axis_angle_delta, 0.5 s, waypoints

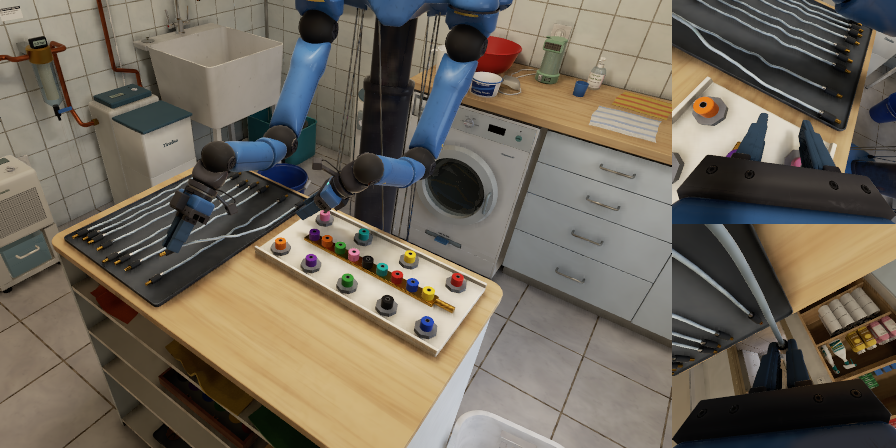R 779 -392 111, 66 -30 -69, 59 77 23, 13. L 508 -146 70, -9 -70 -71, -99 12 0, 44. Base. Camera 1554 90 820, -79 -12 -60, -18 98 5

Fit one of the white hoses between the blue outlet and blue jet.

right position: -5.5 1.3 12.0; rotation: 0.82 -0.40 -0.41 50.6; gripper: 0.0
left position: 0.0 0.0 -0.8; rotation: -0.98 0.19 0.00 0.5
base: 0.0 0.0 0.0
